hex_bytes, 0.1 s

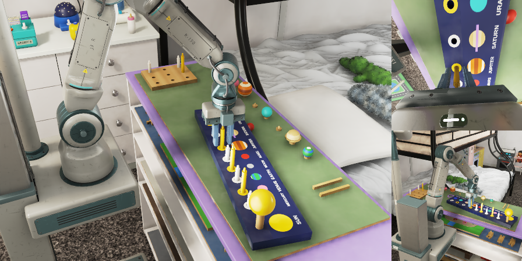R 70 692 985, -1 100 0, 97 0 23, 29. Base. Camera 754, -1 56 83, 100 1 0

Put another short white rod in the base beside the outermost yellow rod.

8017FD7C3800800800BC9800800800
